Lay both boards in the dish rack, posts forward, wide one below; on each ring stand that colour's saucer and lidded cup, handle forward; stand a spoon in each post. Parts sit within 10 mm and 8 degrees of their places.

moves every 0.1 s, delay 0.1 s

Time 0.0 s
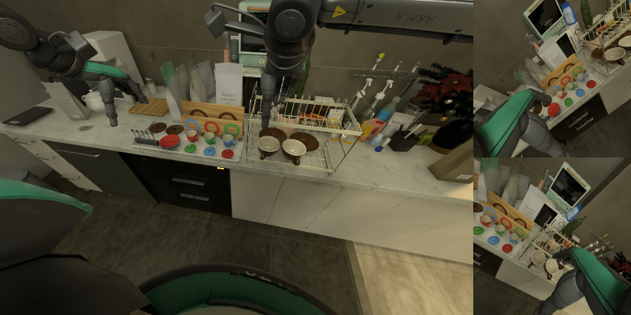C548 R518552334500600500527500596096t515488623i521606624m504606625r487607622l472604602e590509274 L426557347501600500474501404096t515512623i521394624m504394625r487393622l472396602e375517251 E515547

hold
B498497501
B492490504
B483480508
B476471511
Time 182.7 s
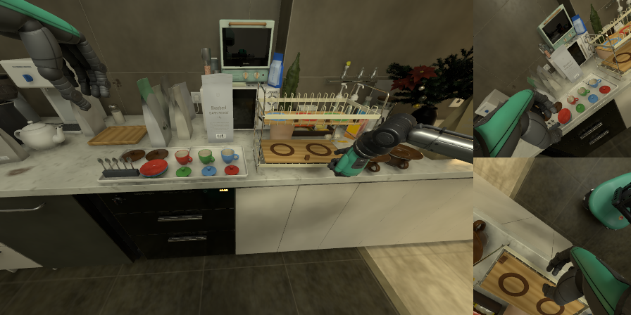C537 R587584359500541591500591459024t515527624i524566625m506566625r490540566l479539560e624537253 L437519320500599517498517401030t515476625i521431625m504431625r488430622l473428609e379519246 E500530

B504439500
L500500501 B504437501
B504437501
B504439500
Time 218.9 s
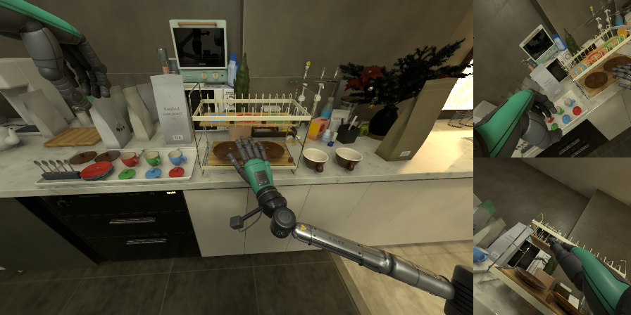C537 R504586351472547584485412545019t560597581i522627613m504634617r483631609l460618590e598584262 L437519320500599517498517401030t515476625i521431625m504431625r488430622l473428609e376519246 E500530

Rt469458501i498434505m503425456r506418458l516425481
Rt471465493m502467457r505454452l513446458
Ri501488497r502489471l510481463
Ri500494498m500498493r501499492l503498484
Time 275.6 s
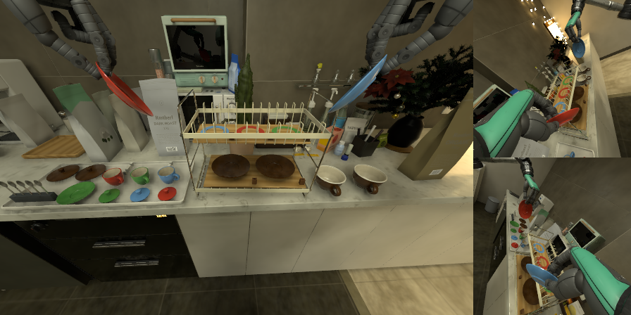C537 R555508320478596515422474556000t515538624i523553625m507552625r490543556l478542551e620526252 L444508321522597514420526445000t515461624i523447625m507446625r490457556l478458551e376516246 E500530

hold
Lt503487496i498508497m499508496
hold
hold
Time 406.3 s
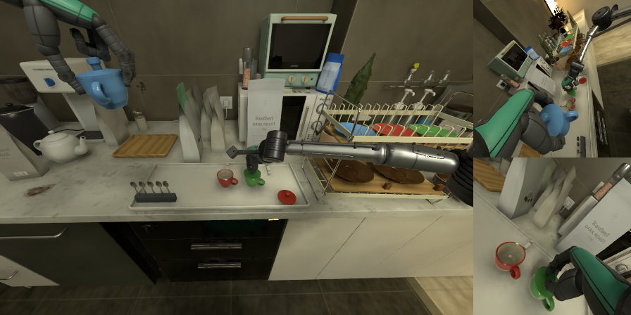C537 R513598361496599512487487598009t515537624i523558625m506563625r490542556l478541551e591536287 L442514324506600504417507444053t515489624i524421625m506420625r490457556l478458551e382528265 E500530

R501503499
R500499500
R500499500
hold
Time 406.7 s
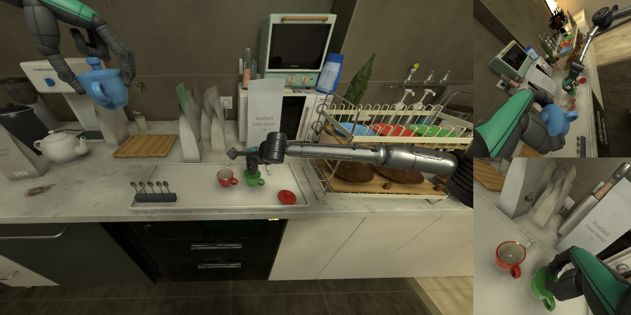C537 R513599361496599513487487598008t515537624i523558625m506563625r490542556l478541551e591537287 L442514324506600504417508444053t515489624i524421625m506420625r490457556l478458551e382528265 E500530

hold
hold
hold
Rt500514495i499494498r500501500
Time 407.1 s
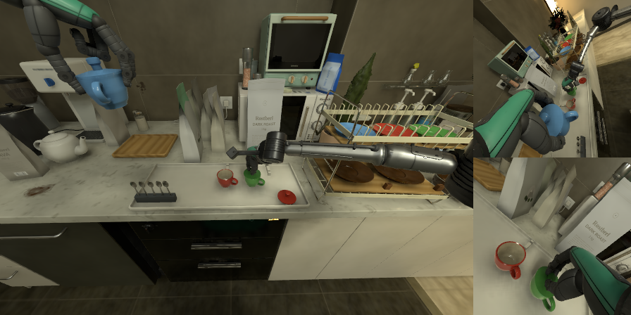C537 R513598361496599512487487598008t515537624i523558625m506563625r490542556l478541551e591537287 L442514324506600504417508444053t515489624i524421625m506420625r490457556l478458551e382528265 E500530

Rt500507498i500497499m500495498
Rt500499500i500501500m500500501r500499500
R501500499m500501500r500499500
Rt500499500i500502500m500502500
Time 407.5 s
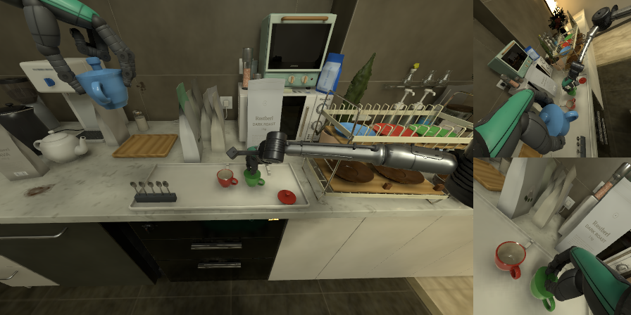C537 R513598361496599512487487598011t514535624i524559625m506564625r490542556l478541551e591537287 L442514324506600504417508444053t515489624i524421625m506420625r490457556l478458551e382528265 E500530

Rt500499500i500502500m500502500
Rt500497500i500504500m500503500
Rt500487500i500510500m500509500r500498502l501498502
Rt501479500i500515501m500514500r500499506l501498505
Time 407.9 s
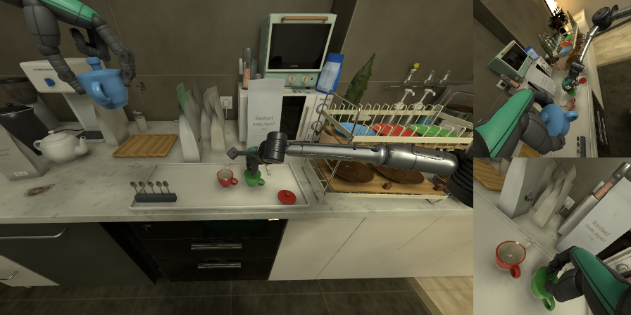C537 R513598361496599512487487598015t514534624i523561625m506566625r490542556l478541551e591537287 L442514324506600504417508444053t515489624i524421625m506420625r490457556l478458551e382528265 E500530

Rt501477500i500518501m500517500r500499505l500498505
Rt500481500i500518500m501518500
Rt500484500i500517500m501517500r500500502l500500502
Ri500512500r500500502l501500502
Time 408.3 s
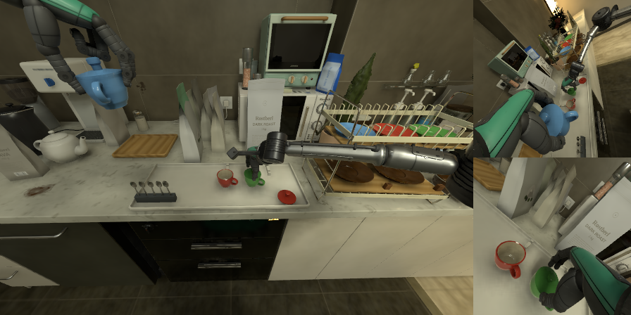C537 R514599361496599512487487598060t515509624i524582626m506586625r490540561l478539556e591537287 L442514324506600504417508444053t515489624i524421625m506420625r490457556l478458551e382528265 E500530

Rm500504500r500500502
Rm500499500r500500502l500500502
Rr500500502
Rr500500502
R500497500
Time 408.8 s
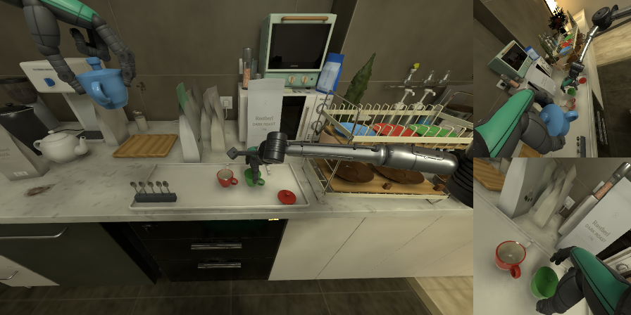C537 R513599361496599512487487598080t515499624i524594626m507595625r490540565l478539559e591537287 L442514324506600504417508444053t515489624i524421625m506420625r490457556l478458551e382528265 E500530

R500493500
R500491501499500500500
R500491501496500499500
R500492502495500498500
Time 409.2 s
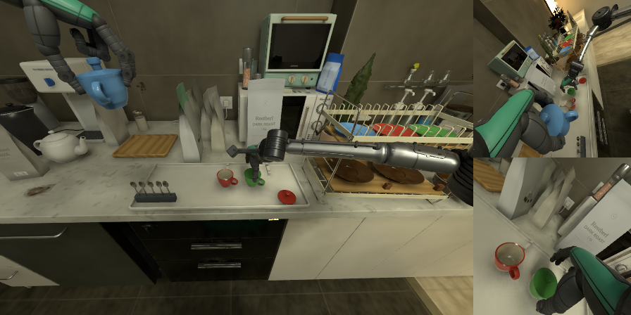C537 R513597361496599512487488598080t515499624i524594626m507595625r490540566l478539559e591536287 L442514324506600504417508444053t515489624i524421625m506420625r490457556l478458551e382528265 E500530

R500492502494500498500
R501494502495501498500
R500495501495501499500
R500497501496500499500
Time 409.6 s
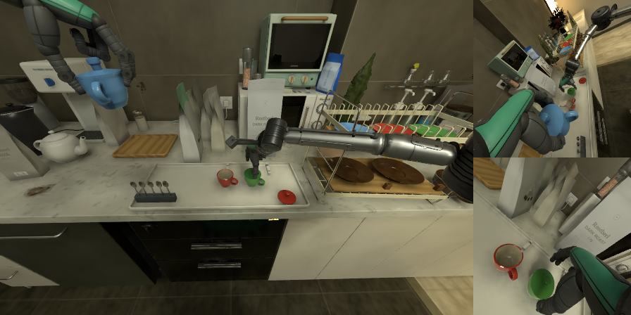C537 R514594361498600504487495599080t515499624i524594626m507595625r490540566l478539559e589534288 L442514324506600504417508444053t515489624i524421625m506420625r490457556l478458551e382528265 E500530

R500497501497500499500
hold
hold
hold
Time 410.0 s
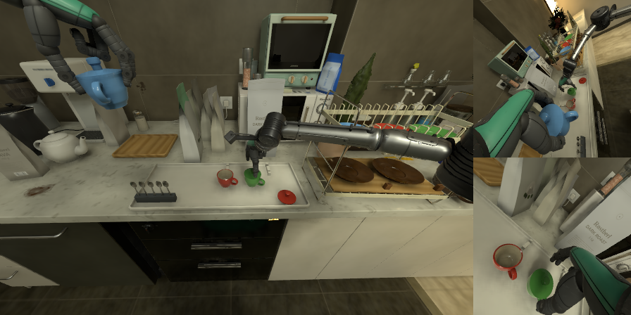C537 R514593362500600500488500599080t515499624i524594626m507595625r490540566l478539559e588533289 L442514324506600504417507444053t515489624i524421625m506420625r490457556l478458551e382528265 E500530

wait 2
R501510500
R502520500
R502526500499499500500
R501524500e497507502
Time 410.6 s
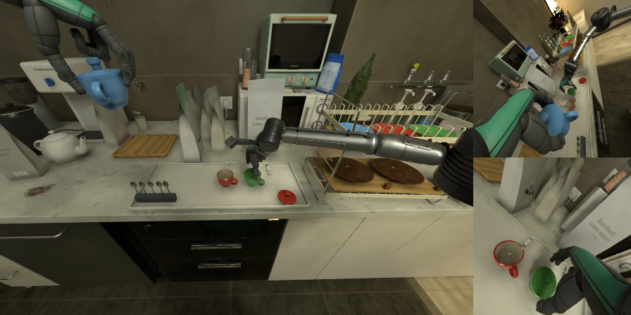C537 R514598362500600500488500599080t515499624i524594626m507595625r490540566l478539559e588535289 L442514324506600504417508444053t515489624i524421625m506420625r490457556l478458551e382528265 E500530

R500521500500500500500
R500518500
R500511499
hold
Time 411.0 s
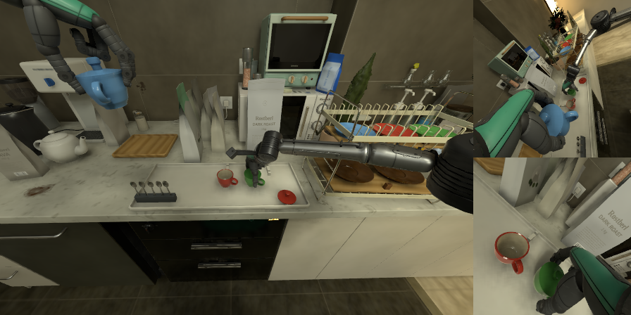C537 R514606362500600499487501599080t515499624i524594626m507595625r490540566l478539559e587538290 L442514324506600504417508444053t515489624i524421625m506420625r490457556l478458551e382527265 E500530

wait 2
Rt500507500i500496500m500494500
Rt500512500i500490500m500489500
Rt500513500i500489500m500488500
Rt500511500i500489500m500488500
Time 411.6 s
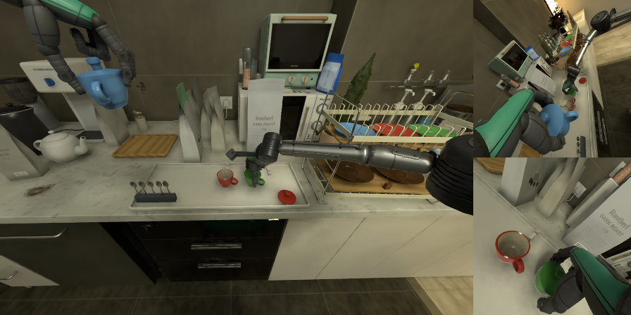C537 R514607362500600500487500599068t515506624i524589626m507589625r490540566l478539559e587539290 L442514324506600504417508444053t515489624i524421625m506420625r490457556l478458551e382528265 E500530

Rt500502500i500500499m500499500
Rt500510500i500498500m500497499r500500498l501500499
Rt501519498i499495500m500493498r500500497l501500497
R500500500t501521497i499491500m499490498
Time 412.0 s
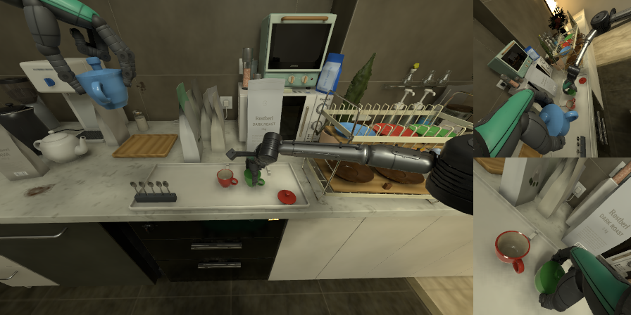C537 R514607362500600500487500599057t515512624i524583625m507583625r490540565l479539559e587539290 L442514324506600504417508444053t515489624i524421625m506420625r490457556l478458551e382527265 E500530

Rt501521497i499488499m499487498r500500497l501500497
Rt501521496m500486497r500500497
Rl501501498
Rr500500497l500500498
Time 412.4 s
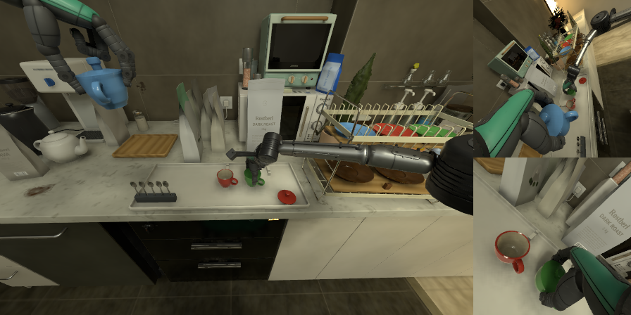C537 R514607362500600500487500599054t515514625i523582626m506583625r491540561l479539555e587539290 L442514324506600504417508444053t515489624i524421625m506420625r490457556l478458551e382528265 E500530

hold
Rm500488498r499501497l500500498
hold
R500498500
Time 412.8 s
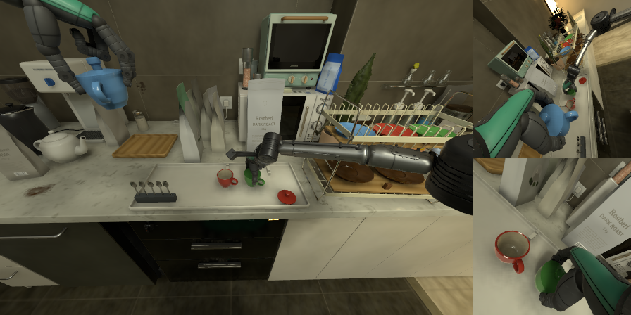C537 R514607362500600500487500599054t515513624i524582625m506582625r490540558l479539553e587539290 L442514324506600504417508444053t515489624i524421625m506420625r490457556l478458551e382528265 E500530

R500489500r500501499l500501499
R500477500
R500462500
R500452499r500501499l500501499e503478497
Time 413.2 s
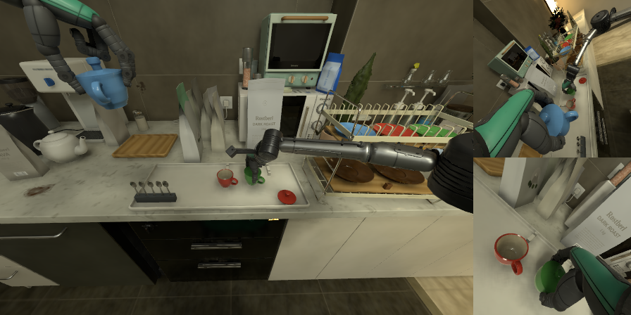C537 R514603362500600500487500599054t515513624i524582625m506582625r490541557l479540552e587537289 L442514324506600504417507444053t515489624i524421625m506420625r490457556l478458551e382527265 E500530

R502444497500501500500e505475495
R506443493500502499500e507475493
R513446487501505499500e513479489
R520449481501507500500e518479485
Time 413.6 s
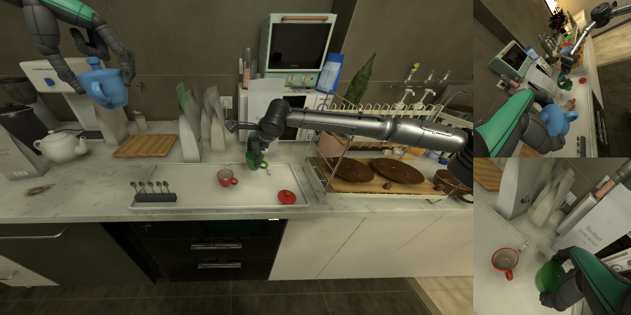C537 R515582361500600500489500599054t515513624i524582625m507582625r490542556l478541551e589528288 L442514324506600504417508444053t515489624i524421625m506420625r490457556l478458551e383527265 E500530

R526452476501509500500e521479480
R529455474501510500500
R529456474501510500500
R529456474500510500500
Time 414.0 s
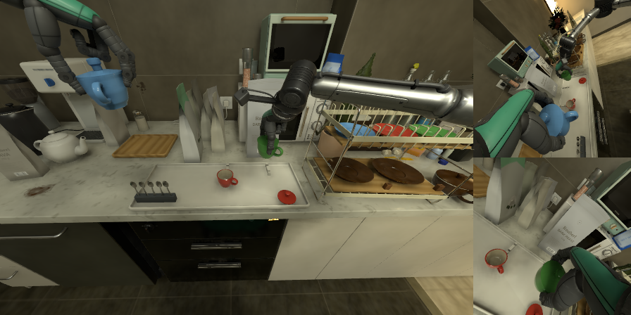C537 R524563353500600502500498600054t515513624i524582625m507582625r490542556l478541551e597521281 L442514324506600504417507444053t515489624i524421625m506420625r490457556l478458551e382528265 E500530

R529456473500510499500
R529456473501510499500
R529456473501510499500e514487479
R529456474501510500500e512486479
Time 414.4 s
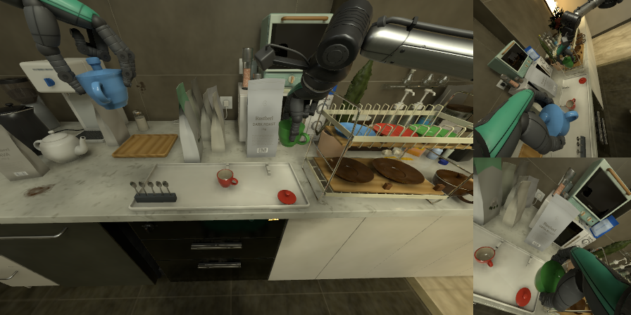C537 R536546342501600504514496599054t515513624i524582625m507582625r490542556l478541551e604516272 L442514324506600504417508444053t515489624i524421625m506420625r490457556l478458551e382528265 E500530

R528456474501510500500e510487480
R528456474501510500500e509489481
R529457474500510499500e507490483
R528458475500510499500e505488484
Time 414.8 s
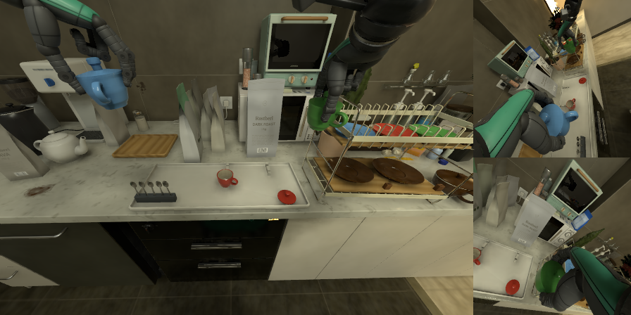C537 R547528332502600506527494596054t515513624i524582625m507582625r490542556l478541551e609511264 L442514324506600504417507444053t515489624i524421625m506420625r490457556l478458551e382528265 E500530

R523465479500509500500
R516474485501506500500
R508487492500503500500
R503495498
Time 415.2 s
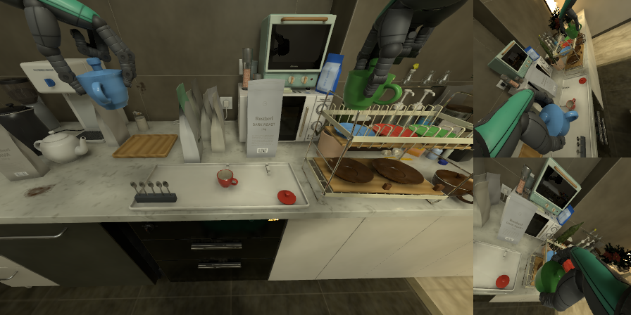C537 R556515324502600507538493592054t515513624i524582625m507582625r490542556l478541551e611508259 L442514324506600504417508444053t515489624i524421625m506420625r490457556l478458551e382528265 E500530

hold
hold
hold
B500498500
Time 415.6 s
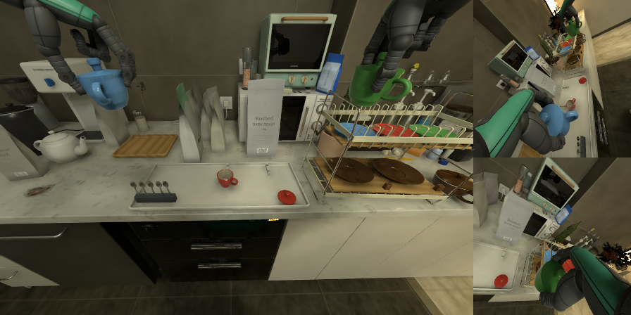C537 R557514323503600506539493592054t515513624i524582625m507582625r490542556l478541551e611508258 L442514324506600504417507444053t515489624i524421625m506420625r490457556l478458551e382528265 E500530

B500493500
B499486499
B499478499
R505500499 B499470498
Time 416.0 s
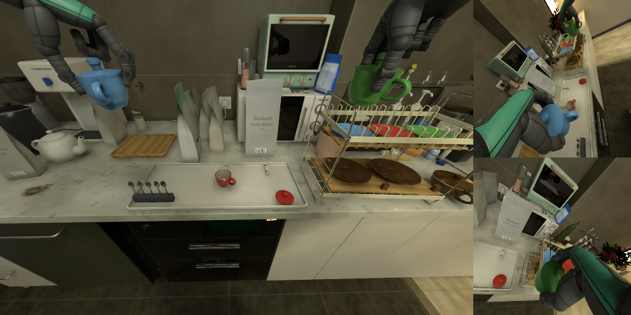C537 R557514323503600506539493592054t515513624i524582625m507582625r490542556l478541551e611508258 L442514324507600504417508444053t515489624i524421625m506420625r490457556l478458551e382528264 E500530

B499462498
B498456497
B498451498
B498446497
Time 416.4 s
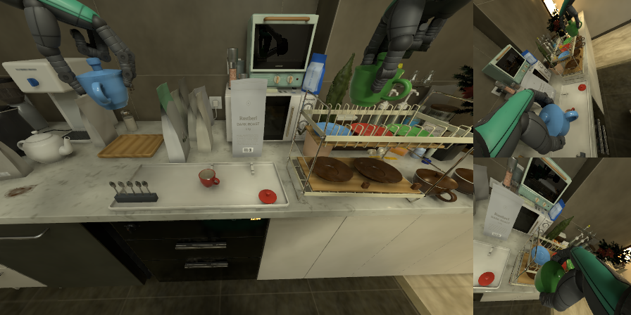C537 R557514323503600506539493592054t515513624i524582625m507582625r490542556l478541551e611508258 L442514324507600504417508444053t515489624i524421625m506420625r490457556l478458551e383528265 E500530

B498442497
B498438497
B498436497
B498434497
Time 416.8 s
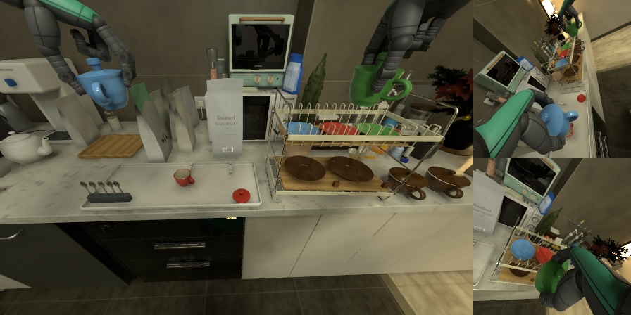C537 R557514323503600506539493592054t515513624i524582625m507582625r490542556l478541551e608508258 L442514324507600504417508444053t515489624i524421625m506420625r490457556l478458551e379528265 E500530

B498434496
B498435496
Rt500522496r499501500l500501500 B497437496
B497439497
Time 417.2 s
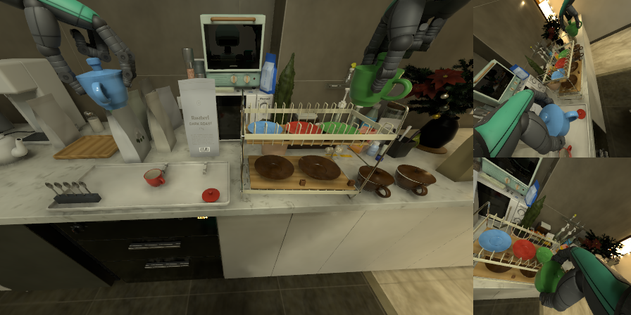C537 R557514323502600506539493592054t515513624i524582625m507582625r490542556l478541551e607508258 L442514324506600504417507444053t515489624i524421625m506420625r490457556l478458551e379528265 E500530

B498443498
B499447498
B499453497
B498458497
